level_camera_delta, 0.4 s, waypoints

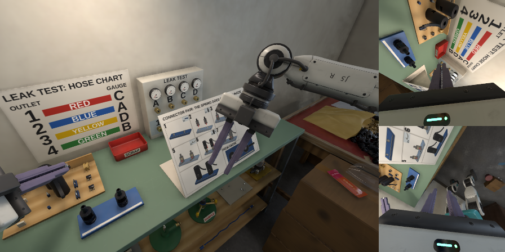R 78 328 312, -37 90 -23, 83 21 -51, 33. L -334 351 314, 17 48 86, -60 -64 48, 4. Base. Camera 557, 0 56 83, 100 0 0

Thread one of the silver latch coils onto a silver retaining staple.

R492510505499504502500 L573506500528508517502 B500500500
